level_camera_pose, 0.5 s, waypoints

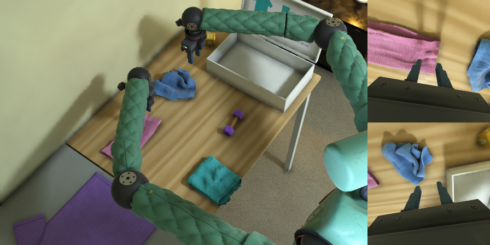R -17 1509 1398, 0 100 0, 58 0 81, 41. L -220 1605 1193, 0 100 0, 57 0 82, 37. Base. Camera 1670, -3 81 58, 100 4 0
R496877600500600500558500581041 L445901548500600500557500582037 B500500500

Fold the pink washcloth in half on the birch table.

R496877600500600500560500580041 L445901549500600500554500584037
